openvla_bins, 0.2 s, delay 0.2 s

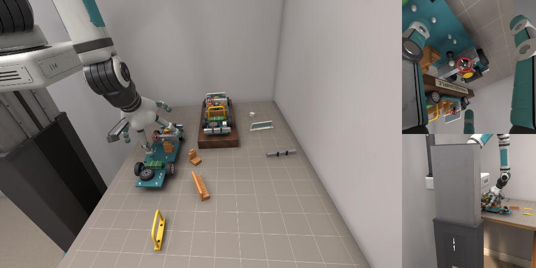R -159 -15 616, 15 43 89, -6 -90 44, 158, tips 0 -88 147, 87 -28 147, 52 72 147, -51 71 147, -86 -28 147. Base. Camera 406, -11 -83 -55

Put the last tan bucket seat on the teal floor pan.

131 123 123 128 138 136 255 128 129 128 127 128 128 127 127 128 129 127 128 129 129 128 128 128 128
